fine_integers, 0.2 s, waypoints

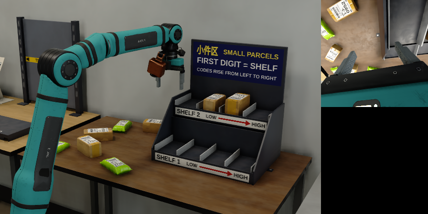R 779 -54 270, 0 -1 -100, 26 -97 1, 97. Camera -677 -1233 734, 73 62 -29, 65 -76 0
77877,-5402,27022,31074,4105,-54,9727

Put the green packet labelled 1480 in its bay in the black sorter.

76915,2712,23536,31023,5086,66,9727
